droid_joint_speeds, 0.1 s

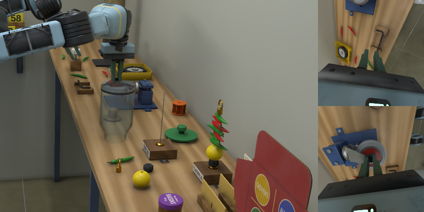R joints 138 4 -104 65 -70 85 145, 587 5 98, 0 1 -100, -100 -7 0, 12. L joints 136 48 -88 135 -105 91 -4, 464 177 134, 49 0 -87, -87 0 -49, 17. Torso joints 324. Base. Camera 189 -1761 643, 29 90 -33, 96 -28 8

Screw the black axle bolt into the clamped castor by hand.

[0.00, 0.00, 0.00, 0.00, -0.01, 0.00, -0.02, 0.75, 0.00, 0.00, 0.00, 0.00, 0.00, 0.00, 0.00, 0.85, 0.000, 0.000, 0.000, 0.00]
